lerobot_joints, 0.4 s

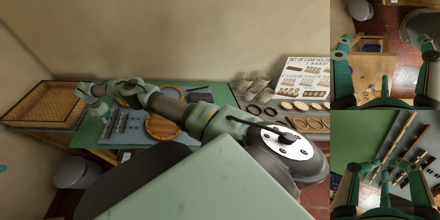R joints 79 -15 -104 32 -112 85 -35, 597 92 61, 5 3 -100, -53 -85 -5, 22, tips 0 -20 146, 16 9 146, -16 9 146. L joints 114 77 -96 120 -123 129 -92, 360 403 315, 0 0 -100, 0 -100 0, 142, tips 0 82 147, 71 -41 147, -71 -41 147. Torso joints 418. Base. Head -30 53. Camera 90 -34 646, 52 -31 -80, -51 -86 0
{"right_j1.pos": 79.0, "right_j2.pos": -14.8, "right_j3.pos": -104.4, "right_j4.pos": 32.0, "right_j5.pos": -111.6, "right_j6.pos": 85.1, "right_j7.pos": -34.8, "right_grip.pos": 16, "right_thumb_x.pos": 0.0, "right_thumb_y.pos": -20.3, "right_thumb_z.pos": 146.4, "right_index_x.pos": 16.1, "right_index_y.pos": 9.3, "right_index_z.pos": 145.8, "right_middle_x.pos": -16.1, "right_middle_y.pos": 9.3, "right_middle_z.pos": 145.8, "left_j1.pos": 114.2, "left_j2.pos": 77.4, "left_j3.pos": -95.5, "left_j4.pos": 120.1, "left_j5.pos": -122.7, "left_j6.pos": 129.0, "left_j7.pos": -92.3, "left_grip.pos": 100, "left_thumb_x.pos": 0.0, "left_thumb_y.pos": 82.0, "left_thumb_z.pos": 146.6, "left_index_x.pos": 71.1, "left_index_y.pos": -41.0, "left_index_z.pos": 146.5, "left_middle_x.pos": -71.1, "left_middle_y.pos": -41.1, "left_middle_z.pos": 146.5, "t1.pos": 418.4, "forward.pos": 0.0, "left.pos": 0.0, "turn_left.pos": 0.0, "pan.pos": -30.4, "tilt.pos": 52.6}

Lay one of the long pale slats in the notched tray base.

{"right_j1.pos": 78.3, "right_j2.pos": -15.8, "right_j3.pos": -104.5, "right_j4.pos": 29.6, "right_j5.pos": -111.4, "right_j6.pos": 84.9, "right_j7.pos": -36.1, "right_grip.pos": 17, "right_thumb_x.pos": 0.0, "right_thumb_y.pos": -20.4, "right_thumb_z.pos": 146.6, "right_index_x.pos": 17.6, "right_index_y.pos": 10.5, "right_index_z.pos": 146.1, "right_middle_x.pos": -17.6, "right_middle_y.pos": 10.5, "right_middle_z.pos": 146.1, "left_j1.pos": 114.2, "left_j2.pos": 77.4, "left_j3.pos": -95.6, "left_j4.pos": 120.1, "left_j5.pos": -122.7, "left_j6.pos": 129.0, "left_j7.pos": -92.4, "left_grip.pos": 100, "left_thumb_x.pos": 0.0, "left_thumb_y.pos": 82.0, "left_thumb_z.pos": 146.6, "left_index_x.pos": 71.1, "left_index_y.pos": -41.1, "left_index_z.pos": 146.5, "left_middle_x.pos": -71.1, "left_middle_y.pos": -41.1, "left_middle_z.pos": 146.5, "t1.pos": 418.4, "forward.pos": 0.1, "left.pos": 0.0, "turn_left.pos": 0.0, "pan.pos": -30.4, "tilt.pos": 52.6}
